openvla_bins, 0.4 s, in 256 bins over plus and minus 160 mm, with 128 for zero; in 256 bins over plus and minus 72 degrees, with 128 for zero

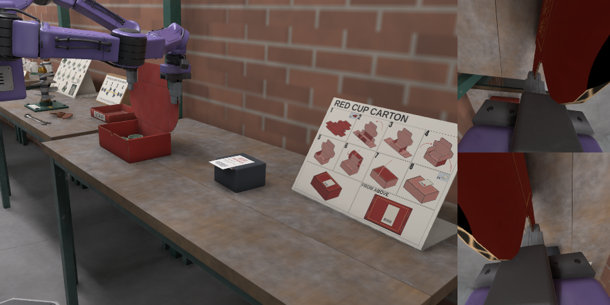R -182 -180 1521, -4 96 29, 80 -15 58, 2. L -386 -262 1769, -3 96 29, -78 15 -60, 2. Base. Camera 509, 2 -95 -31

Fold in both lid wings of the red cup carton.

110 129 122 126 174 142 1 118 133 113 130 81 114 0 128 128 128
